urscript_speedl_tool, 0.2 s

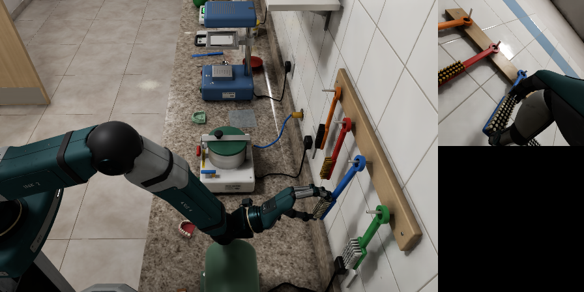R 232 669 443, 98 20 -2, 20 -98 8, 67, tips 15 3 124, 21 85 125, 4 85 125. Camera 1032, 0 72 69, 100 1 0

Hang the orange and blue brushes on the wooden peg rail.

speedl(in_tool([0.002, -0.008, 0.023, 0.00, 0.00, 0.00]), a=5)
rq_move(117)
set_thumb([0.000, 0.000, 0.000])
set_index([0.000, 0.000, 0.000])
set_middle([0.000, 0.000, 0.000])
